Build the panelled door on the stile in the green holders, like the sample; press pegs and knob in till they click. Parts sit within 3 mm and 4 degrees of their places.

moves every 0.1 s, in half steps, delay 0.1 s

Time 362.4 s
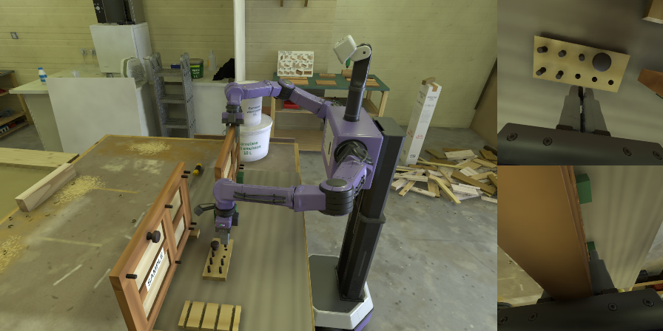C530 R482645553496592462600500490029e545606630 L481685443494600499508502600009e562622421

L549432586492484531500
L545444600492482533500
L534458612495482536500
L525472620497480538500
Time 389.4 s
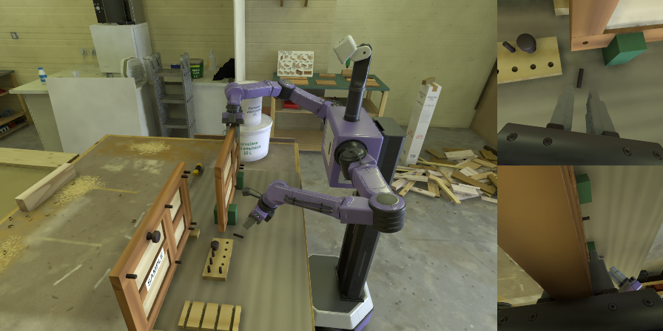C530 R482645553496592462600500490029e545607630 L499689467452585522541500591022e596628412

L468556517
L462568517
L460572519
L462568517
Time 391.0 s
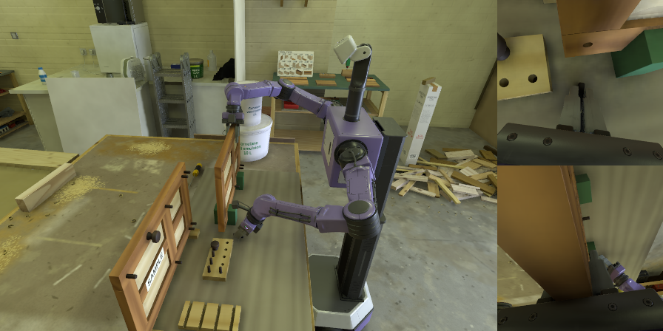C530 R482645553496592462600500490029e545607630 L490708472452585521541500591008e580636414

L511466494
L518448491500506498500
L522446492500514498500
L520450493500528498500
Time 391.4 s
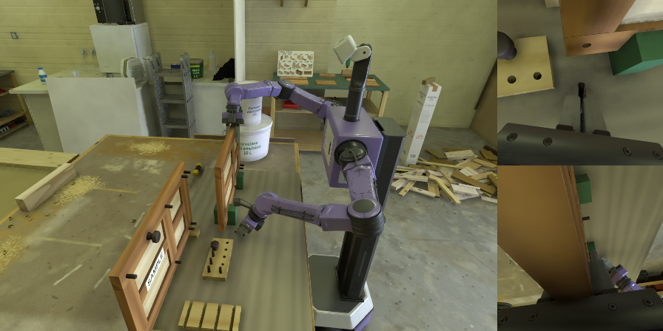C530 R482645553496592462600500490029e545606630 L492703471453585522542500591009e584634413

L517460497500538498500
L513468498502544500500
L510476500502546500500
L508482501502548500500
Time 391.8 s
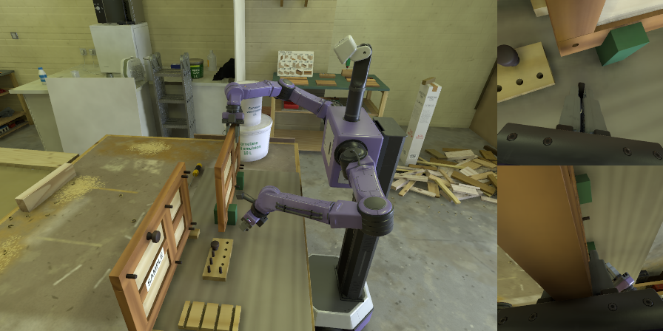C530 R482645553496592462600500490029e545607630 L496695470458586530558500581009e589632412

L506486501500548500500
L504492501500548500500
L504494501500548500500
L504498501500548500500
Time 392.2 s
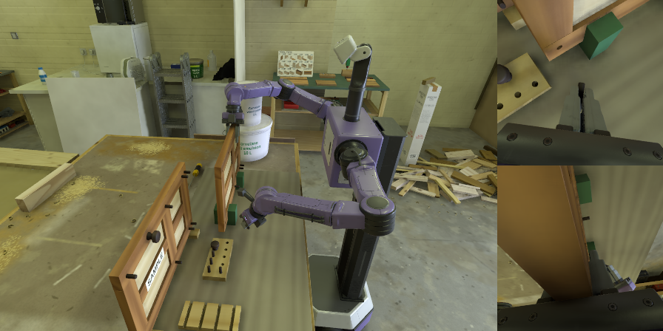C530 R482645553496592462600500490029e545607630 L498692470468585541578500562009e590631412

L504500501500548498500
L504502501500546498500
L504504501500546498500
L502506500500546500500
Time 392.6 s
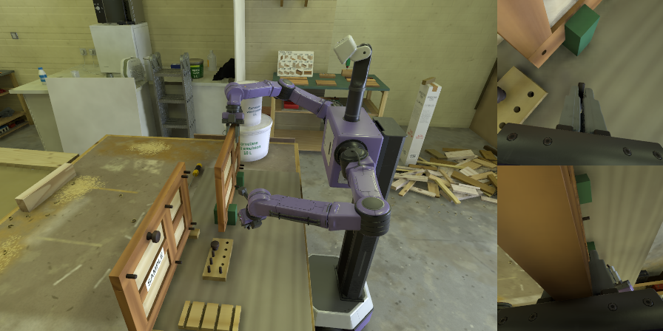C530 R482645553496592462600500490029e545607630 L499692469481585549592499538009e586632412

L502508500500548500500
L502510500500548500500
L502514500500548500500
L502518498500546500500e465518512
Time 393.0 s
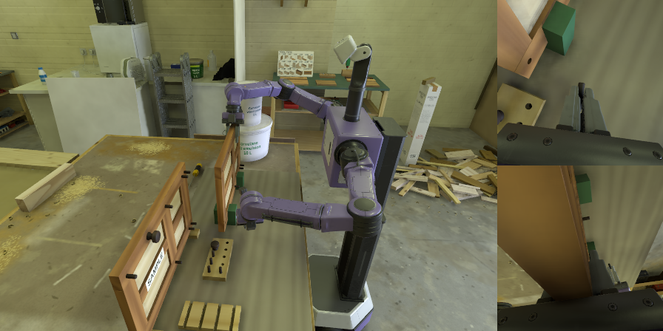C530 R482645553496592462600500490029e545607630 L500693469494585552599500511009e581634413

L502520498498546500500e463520514
L502524498498546498500e463524514
L500528498500546498500
L500536498500546500500
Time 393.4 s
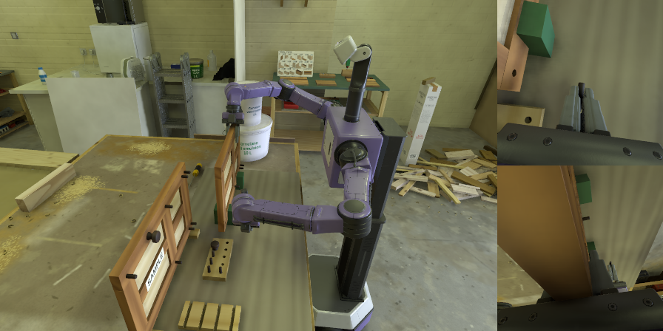C530 R482645553496592462600500490029e545607630 L501695469509585551599500484009e575637415

L500542498500542500500
L500544498500532500500
L498542500500522500500
L498540500
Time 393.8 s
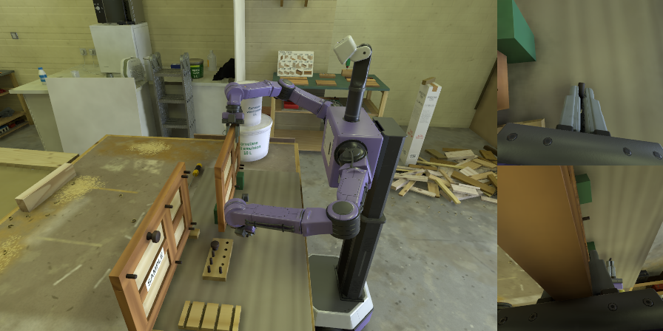C530 R482645553496592462600500490029e545607630 L502702468521585548592500460009e569640418

L496536501
L496524501
hold
hold
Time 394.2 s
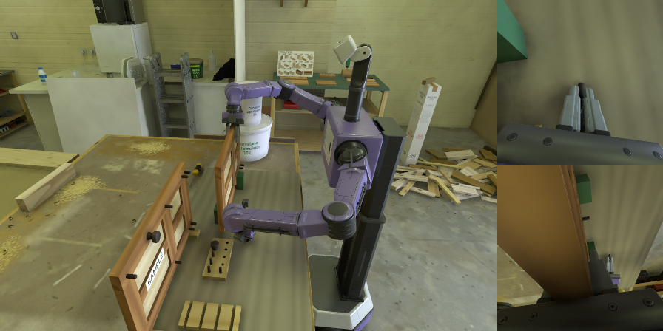C530 R482645553496592462600500490029e545607630 L502707468523585547590500456009e567642419

hold
hold
L498502502500500500516
hold
hold
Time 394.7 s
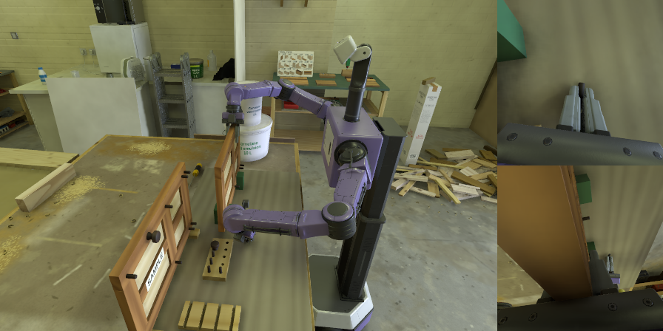C530 R482645553496592462600500490029e545607630 L502708468523585547590500456009e567642419

L496502501
L492494497
L488478488
L484460479
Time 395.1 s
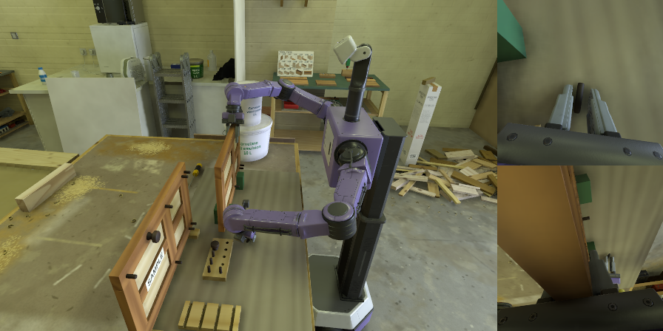C530 R482645553496592462600500490029e545607630 L502708468523585547590500456025e567642419

L481448470
L482448478492500501500
L489458496480498507500
L496470520468498508497
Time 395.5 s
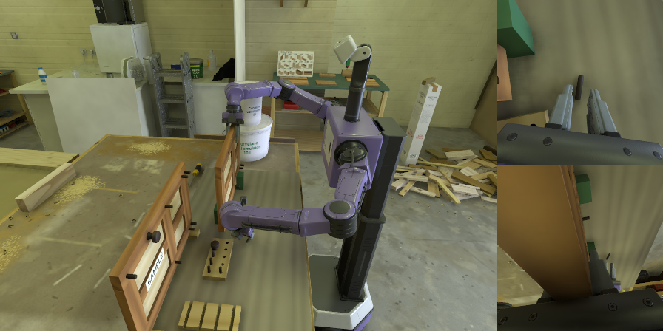C530 R482645553496592462600500490029e545607630 L500700464523586546590500456025e567640418

L505482540459496511500
L507488550457496512500
L510492555457494514500
L510494555456496516500
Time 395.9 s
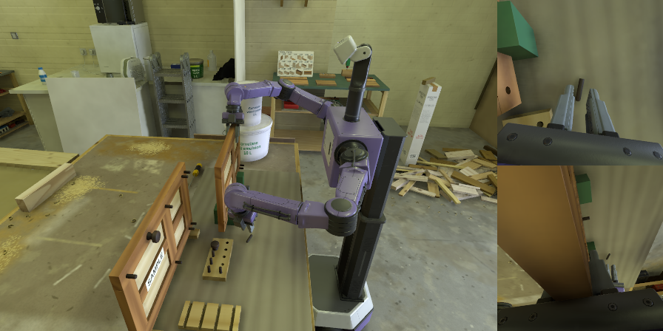C530 R482645553496592462600500490029e545607630 L501695469517595528591496458022e567638418

L511496553456496518500
L509496548456496518500
L510496545456496518500e459506523
L509496540458496519500
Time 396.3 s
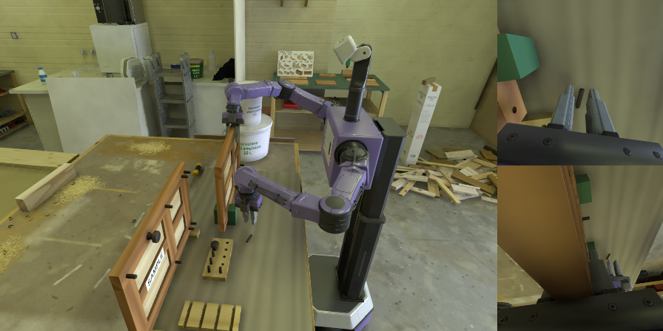C530 R482645553496592462600500490029e545607630 L503694477506600502592495461022e562637421

L508498534458498519500
L507498530458500521500
L506498523458500521500
L505498519458502521500
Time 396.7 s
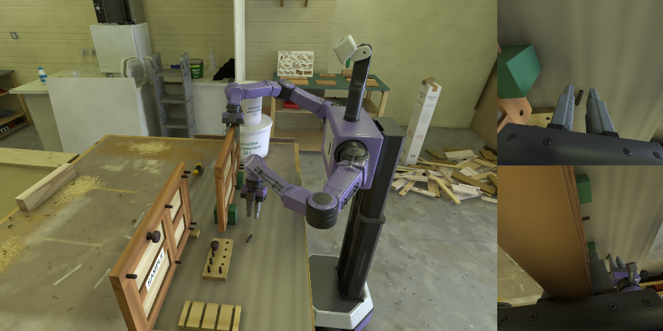C530 R482645553496592462600500490029e545606630 L505693483495597477593497464022e554638426

L503500515458504521500
L504502509458504521500
L506504503458506521500
L504504499458506521500
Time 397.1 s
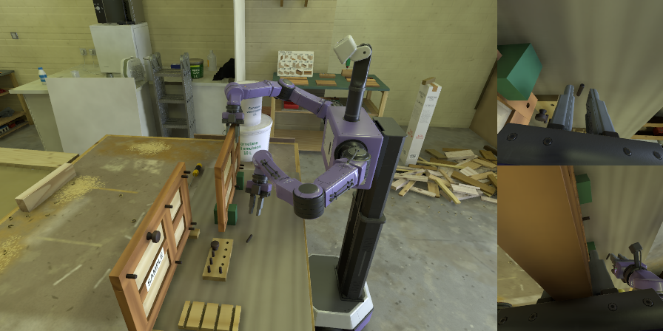C530 R482645553496592462600500490029e545606630 L507693486483587454593499463022e545634433

L505506495458508519500
L505508493458508519500
L506510491460510517500
L507510495465508514500
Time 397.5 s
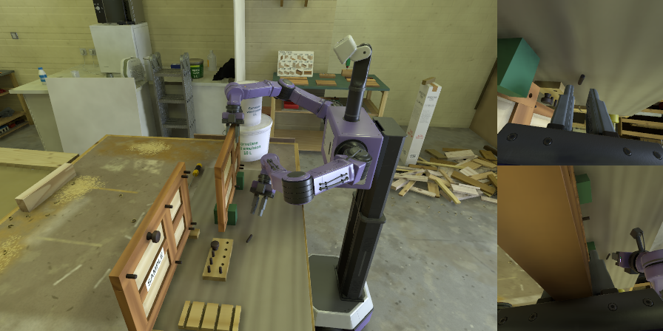C530 R482645553496592462600500490029e545606630 L508694485471571436591501459022e538628443

L506506501472506511500e468464563
L503504505480504507500
L499502504489502504500
hold
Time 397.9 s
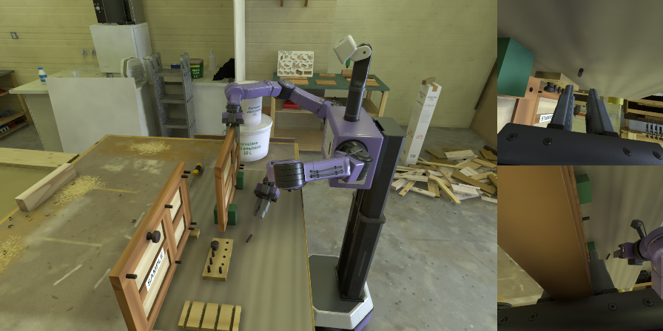C530 R482645553496592462600500490029e545606630 L510695485463556426589500455022e532623453

hold
hold
L490510488502498498500
L482520474505498497500e513504474
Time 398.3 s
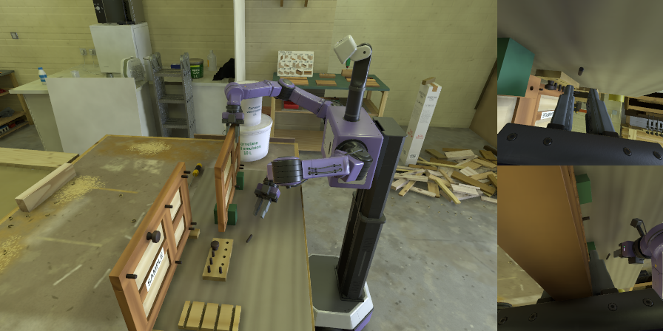C530 R482645553496592462600500490029e545606630 L510695485462554425589500455022e531622455

L473534456505498497500
L467544445505498497500
L468546441
L470544444
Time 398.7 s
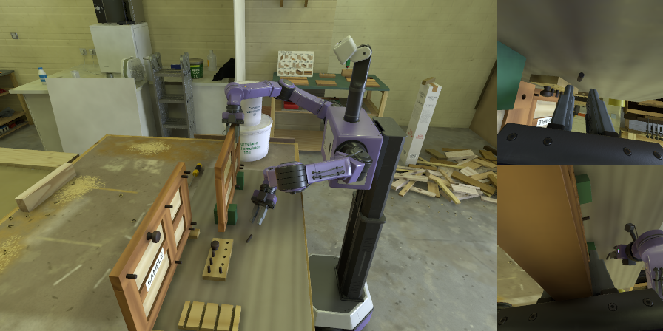C530 R482645553496592462600500490029e545607630 L506700478464556426590500456022e534624449

L476536455
L479528468
L487518481
hold
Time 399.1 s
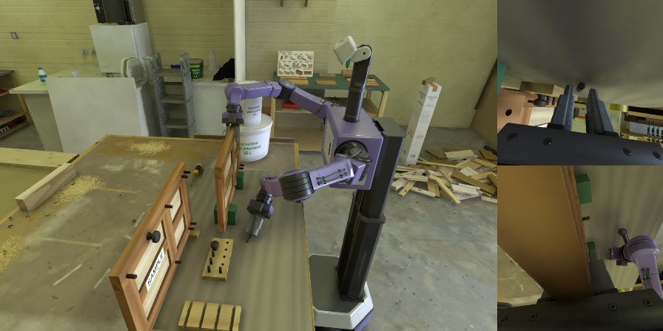C530 R482645553496592462600500490029e545607630 L503706470464557426590500457022e537628443

hold
L496502501500500498479
hold
hold
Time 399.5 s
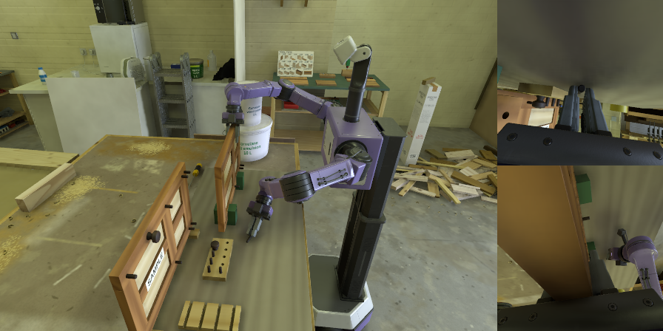C530 R482645553496592462600500490029e545607630 L503707469465557426590499457009e537628443

L496502501500500500500
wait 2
L496482501
L496462501
L496444501
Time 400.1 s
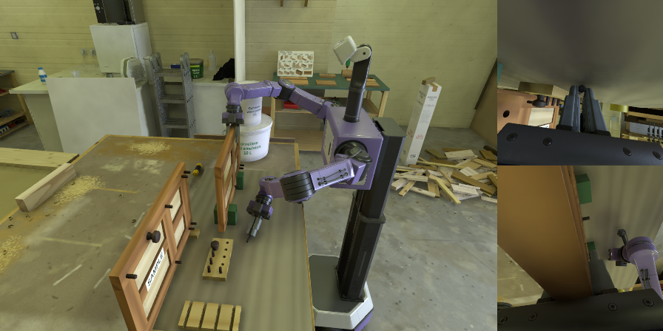C530 R482645553496592462600500490029e545607630 L503705469464557426590500457009e538628443

L496438501498502498500
L498448502492510497500e509466496
L497462504485522493500e504470503
L495476503479532490500
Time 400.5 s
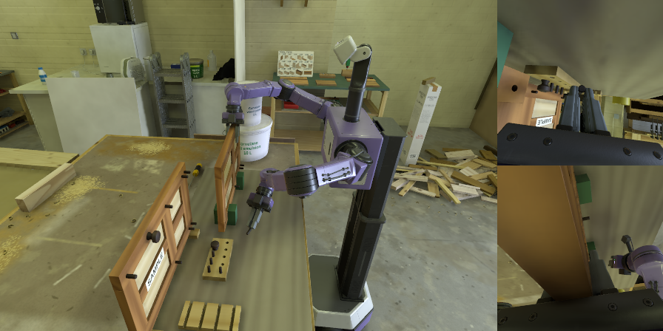C530 R482645553496592462600500490029e545607630 L503696469463557426589499455009e540621441

L491484502477536490500
L487490502477536490500
L484492501476536487500
L478494500476538485500
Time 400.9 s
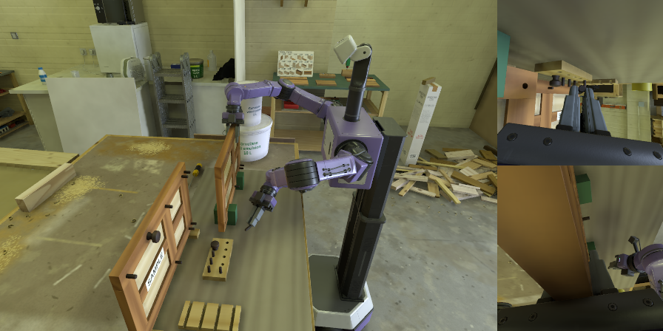C530 R482645553496592462600500490029e545606630 L502692470450549428577486437009e540617442

L476494498476536485500
L474496497474536485500
L474498499474534485500e504486501
L474498499473534483500e506486501
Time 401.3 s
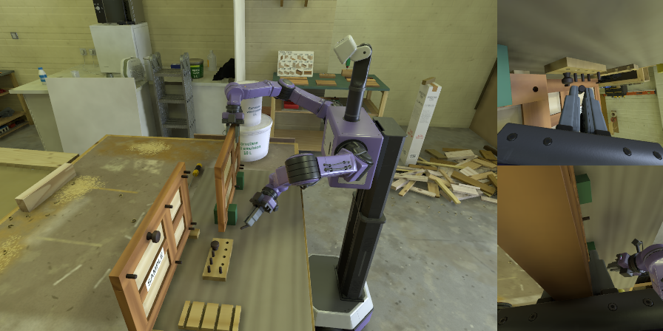C530 R482645553496592462600500490029e545606630 L499691469439543433560470426009e541613443

L475500502473534483500e506486499
L475500502471532482500e501484508
L477500504470532484500e498484510
L479502504470530484500
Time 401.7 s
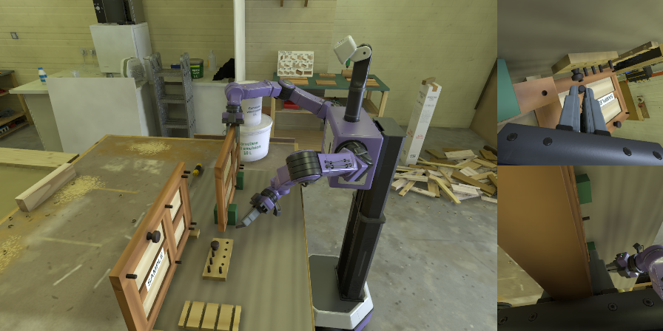C530 R482645553496592462600500490029e545607630 L495690469431539439541452422009e541611443

L480504507468530484500
L484508509468530484500
L487510514466530486500
L491510517468530486500
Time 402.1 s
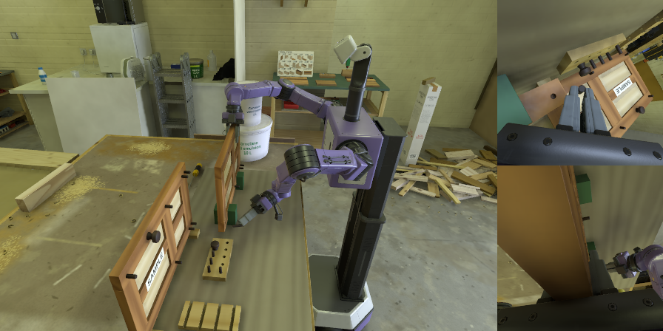C530 R482645553496592462600500490029e545606630 L492691470424535446522435427009e540608446

L494512519466530488500
L498514522466528488500e480492541
L500516524466528488500
L496514524472524489500
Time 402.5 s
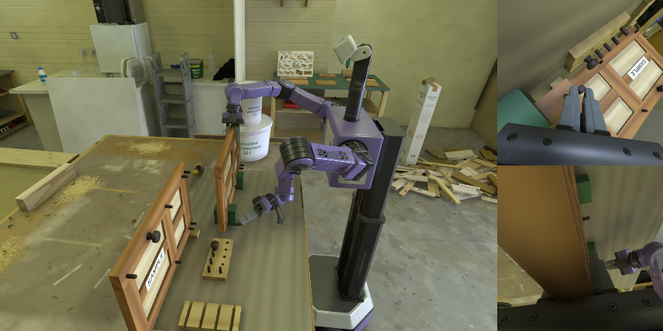C530 R482645553496592462600500490029e545606630 L492693473417531453505421439009e537606453

L488512520477520492500
L475508514485514493500
L464506510
L469504504
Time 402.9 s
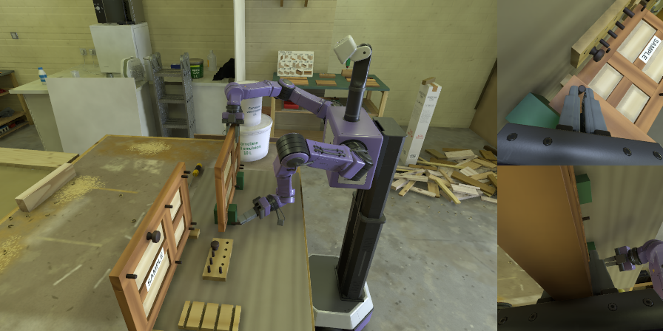C530 R482645553496592462600500490029e545607630 L490694476414529458495414450009e535605459

hold
hold
L494502501
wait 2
L491502502502500502500
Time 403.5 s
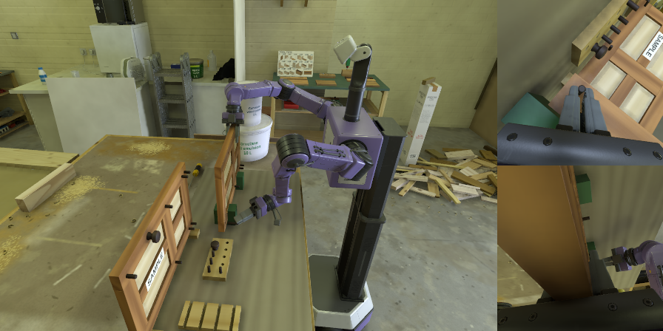C530 R482645553496592462600500490029e545607630 L488694477414529459494413450009e535606458

L489502504502502502500
L485502503
L485502503
L484502501
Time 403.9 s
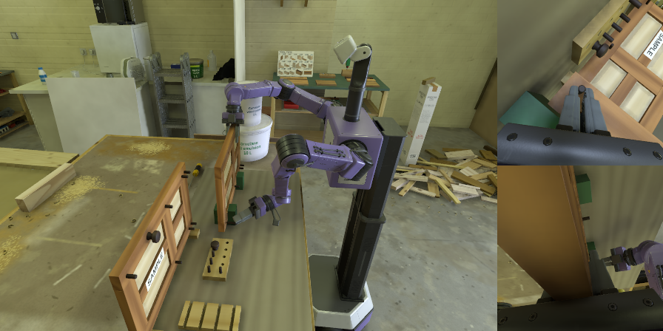C530 R482645553496592462600500490029e545607630 L486694477413528460495414450009e534606458

L483502503
L486502501
L489502502
hold
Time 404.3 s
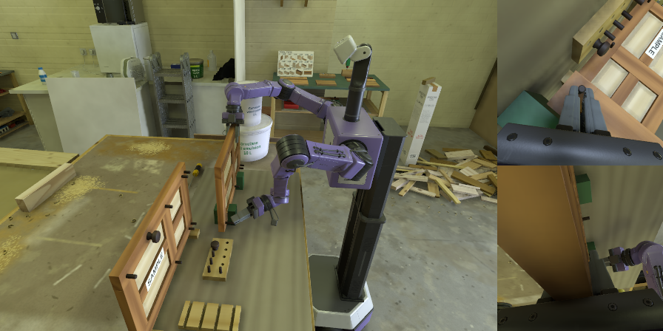C530 R482645553496592462600500490029e545607630 L484694477413528460495414450009e535606458

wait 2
L494502501
L487502502
L484502501
L481502503
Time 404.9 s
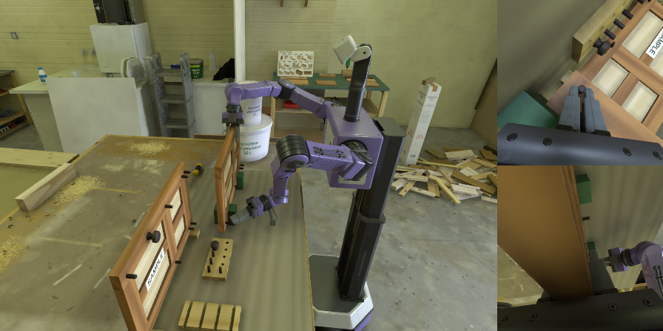C530 R482645553496592462600500490029e545607630 L484694477413528460495414450009e535606458

L481502503
L481502503e501508496
L481502503e501506496
L481502503e499510496
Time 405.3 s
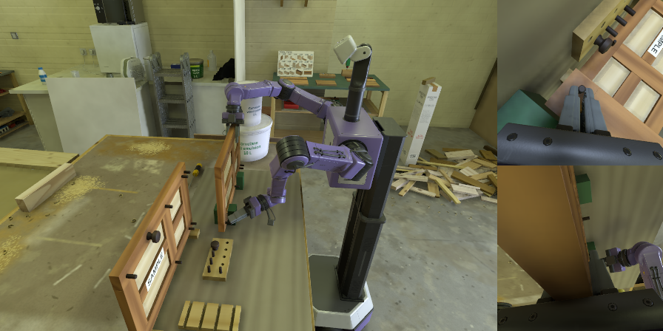C530 R482645553496592462600500490029e545607630 L481694477413528460495414450009e535607457

L481502503
L479502504
R494526499 L475502504
R492526499 L469502502500502502500
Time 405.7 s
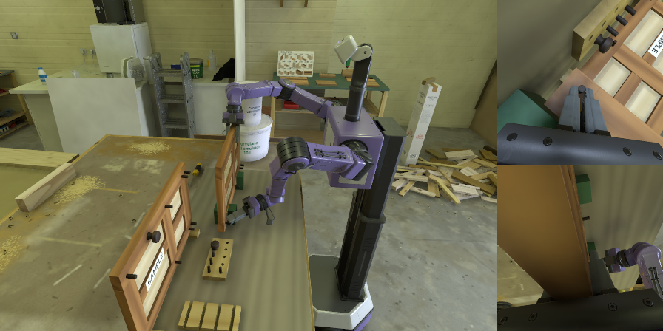C530 R483645553496592462600501490029e545607630 L480694477413529459495414450009e535607457

L494504501500500500500
L498504502500502502500
hold
hold
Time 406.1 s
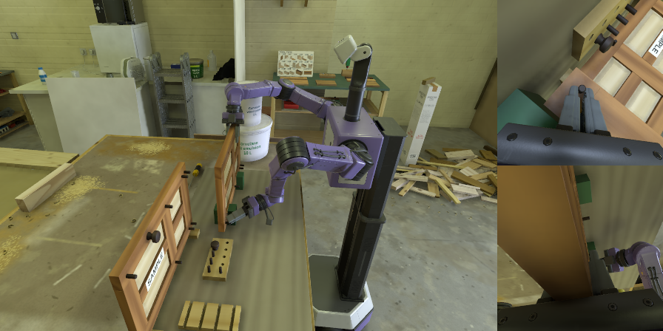C530 R482645553496592462600500490029e545606630 L480694478413528459495414450009e534607457

L496502501
hold
R494528499
R494526499 L498502500
L500502500
